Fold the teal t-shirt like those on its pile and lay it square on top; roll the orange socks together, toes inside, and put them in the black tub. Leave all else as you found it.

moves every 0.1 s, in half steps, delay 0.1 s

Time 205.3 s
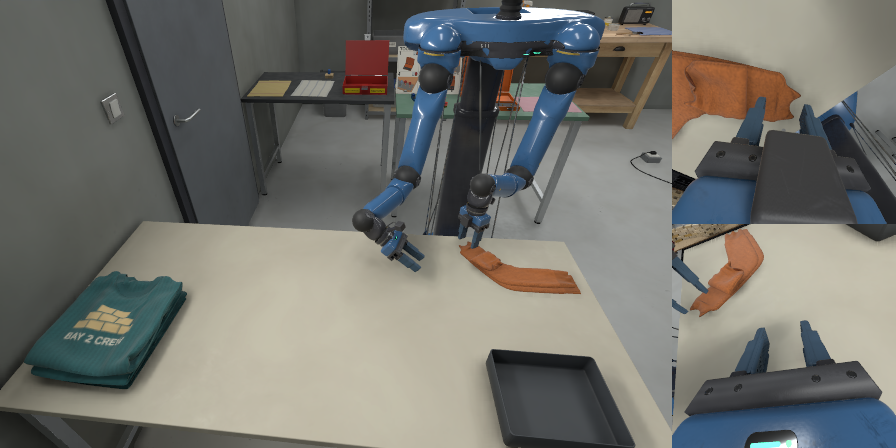C538 R567713472578553468462500408045e566683558 L615719505498600496450503587050e672686559

L500500500
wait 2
L500504500
L500510500
L500514500
L500516500498500500500
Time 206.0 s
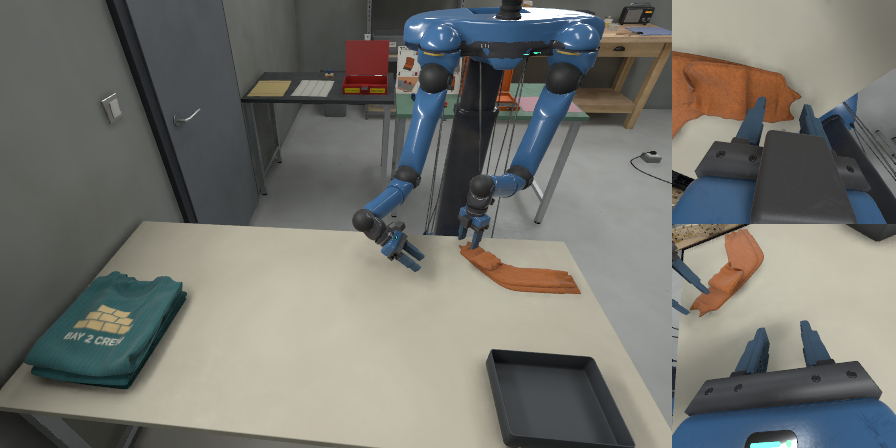C538 R567713472578553468462500408045e566683558 L615720505498600496451503587050e672686560

L500514500
L500510500
L500506500
hold
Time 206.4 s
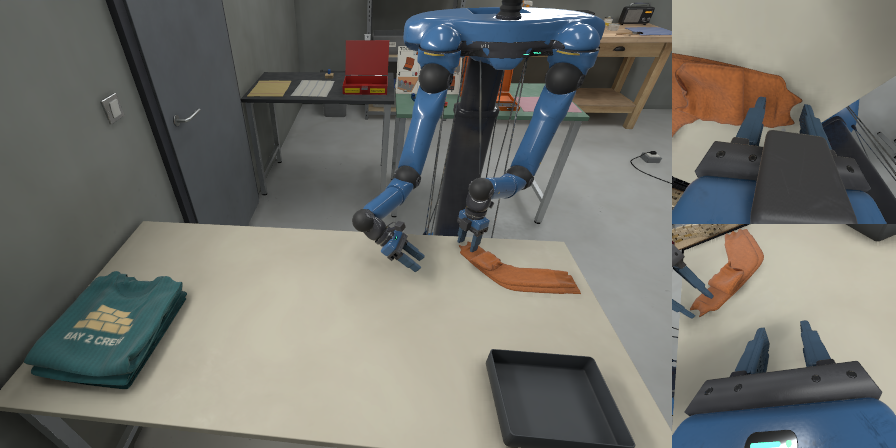C538 R567713472578553468462500408045e566683558 L615723505498600495450503587050e672686560

hold
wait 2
L500502500
hold
L500502500
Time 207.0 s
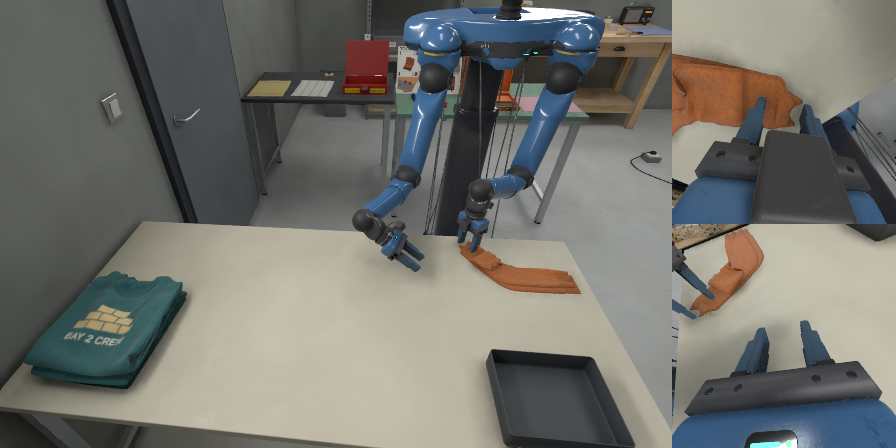C538 R567713472578553468462500408045e566683558 L615724505498600495451503587050e673686560

L500502500
L500502500
L502502500500502500493
L502500498
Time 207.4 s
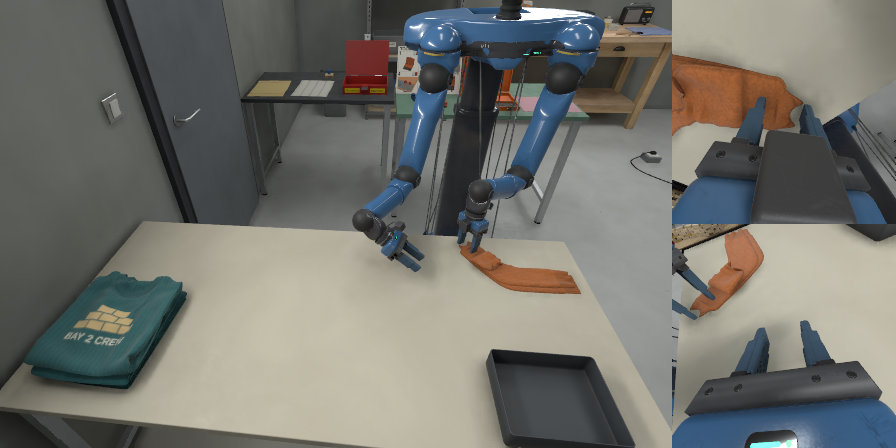C538 R567713472578553468462500408045e566683558 L615724505498600495451503587050e673686560

L504500494500500500485
L504500494
L504502494500500500492
L504502494
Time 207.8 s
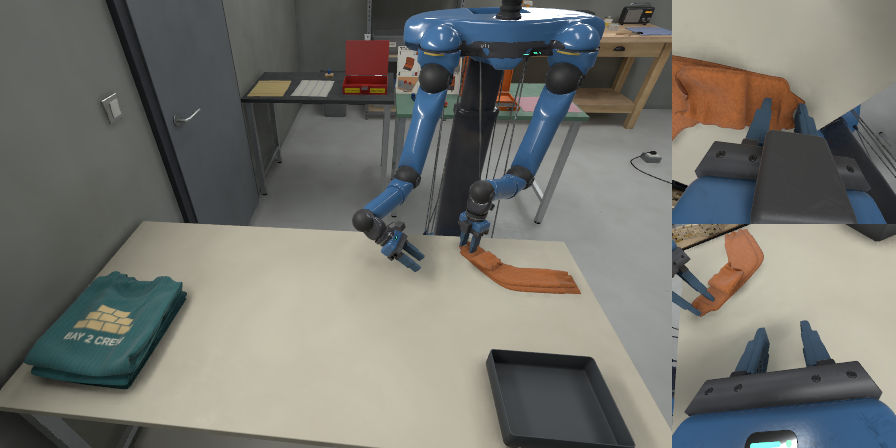C538 R567713472578553468462500408045e566683558 L616725504498600495451503587029e673686560

L504502494500500500493
L504504496
L502504496500500500493
L504504494
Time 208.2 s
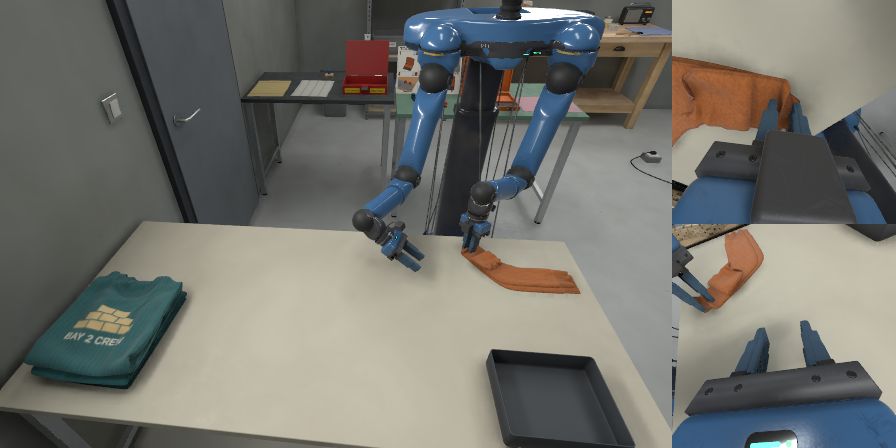C538 R567713472578553468462500408045e566683558 L617725502498600495451503587014e673686560

L504504494500500500495
L504504494
L504504496500500500495
L504504494
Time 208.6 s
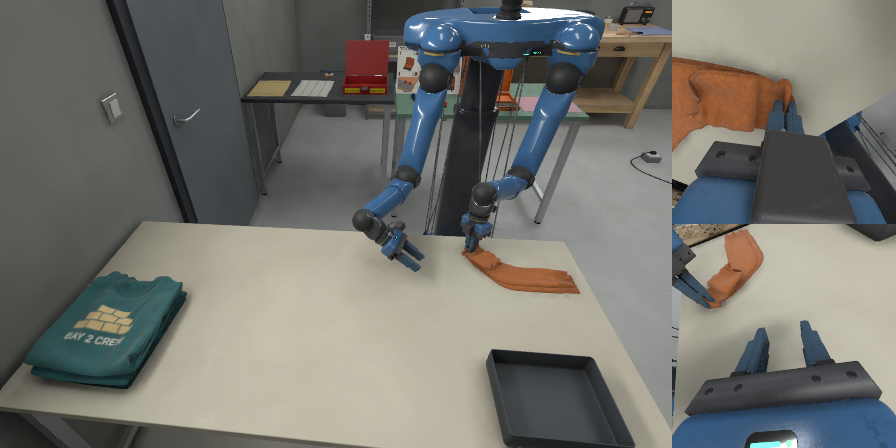C538 R567713473578553468462500408045e566683558 L617725501498600495451504587004e673686559

L504506496
hold
L502504500
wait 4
L502496498502500504500
